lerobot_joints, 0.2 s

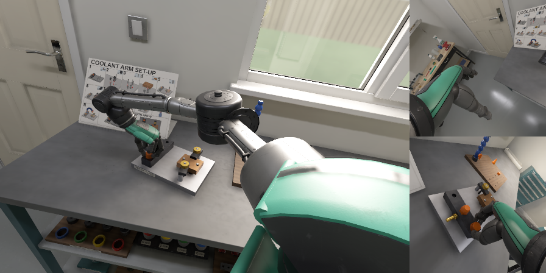R joints 98 40 -100 58 79 -113 153, 553 -400 68, 0 0 -100, -74 -68 0, 18, tips 14 30 124, 23 63 125, 6 63 125, -10 43 56, -22 42 51. L joints 122 -4 -48 55 50 -112 45, 555 -38 489, 0 0 -100, -100 0 0, 96, tips 15 12 123, 21 -106 124, 4 -106 125, -13 -107 122, -28 -104 102. Torso joints 199. Base. Head -53 26. Camera 135 -73 487, 45 -72 -53, -79 -60 14
{"right_j1.pos": 98.5, "right_j2.pos": 40.0, "right_j3.pos": -100.2, "right_j4.pos": 57.8, "right_j5.pos": 78.6, "right_j6.pos": -113.2, "right_j7.pos": 153.0, "right_grip.pos": 18, "right_thumb_x.pos": 13.7, "right_thumb_y.pos": 30.5, "right_thumb_z.pos": 124.3, "right_index_x.pos": 23.3, "right_index_y.pos": 63.0, "right_index_z.pos": 125.3, "right_middle_x.pos": 6.1, "right_middle_y.pos": 63.1, "right_middle_z.pos": 125.4, "right_ring_x.pos": -9.9, "right_ring_y.pos": 43.1, "right_ring_z.pos": 55.8, "right_little_x.pos": -21.7, "right_little_y.pos": 41.7, "right_little_z.pos": 51.3, "left_j1.pos": 121.6, "left_j2.pos": -3.9, "left_j3.pos": -48.4, "left_j4.pos": 54.7, "left_j5.pos": 49.8, "left_j6.pos": -112.1, "left_j7.pos": 44.6, "left_grip.pos": 100, "left_thumb_x.pos": 15.1, "left_thumb_y.pos": 12.0, "left_thumb_z.pos": 123.1, "left_index_x.pos": 21.1, "left_index_y.pos": -105.7, "left_index_z.pos": 124.2, "left_middle_x.pos": 4.0, "left_middle_y.pos": -106.2, "left_middle_z.pos": 125.3, "left_ring_x.pos": -12.5, "left_ring_y.pos": -106.9, "left_ring_z.pos": 121.5, "left_little_x.pos": -28.1, "left_little_y.pos": -104.4, "left_little_z.pos": 102.2, "t1.pos": 198.8, "forward.pos": 0.0, "left.pos": 0.0, "turn_left.pos": 0.0, "pan.pos": -53.4, "tilt.pos": 26.3}

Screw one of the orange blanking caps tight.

{"right_j1.pos": 98.6, "right_j2.pos": 40.1, "right_j3.pos": -100.3, "right_j4.pos": 58.1, "right_j5.pos": 78.4, "right_j6.pos": -113.1, "right_j7.pos": 152.2, "right_grip.pos": 4, "right_thumb_x.pos": 14.2, "right_thumb_y.pos": 31.5, "right_thumb_z.pos": 124.3, "right_index_x.pos": 23.4, "right_index_y.pos": 63.0, "right_index_z.pos": 125.3, "right_middle_x.pos": 6.1, "right_middle_y.pos": 62.7, "right_middle_z.pos": 125.4, "right_ring_x.pos": -10.3, "right_ring_y.pos": 42.5, "right_ring_z.pos": 55.9, "right_little_x.pos": -21.2, "right_little_y.pos": 41.3, "right_little_z.pos": 51.7, "left_j1.pos": 121.6, "left_j2.pos": -4.0, "left_j3.pos": -48.4, "left_j4.pos": 54.6, "left_j5.pos": 49.8, "left_j6.pos": -112.0, "left_j7.pos": 44.5, "left_grip.pos": 100, "left_thumb_x.pos": 15.1, "left_thumb_y.pos": 12.0, "left_thumb_z.pos": 123.1, "left_index_x.pos": 21.1, "left_index_y.pos": -105.7, "left_index_z.pos": 124.2, "left_middle_x.pos": 4.0, "left_middle_y.pos": -106.2, "left_middle_z.pos": 125.3, "left_ring_x.pos": -12.5, "left_ring_y.pos": -106.9, "left_ring_z.pos": 121.5, "left_little_x.pos": -28.1, "left_little_y.pos": -104.4, "left_little_z.pos": 102.2, "t1.pos": 198.8, "forward.pos": -0.1, "left.pos": 0.0, "turn_left.pos": 0.0, "pan.pos": -53.3, "tilt.pos": 26.3}
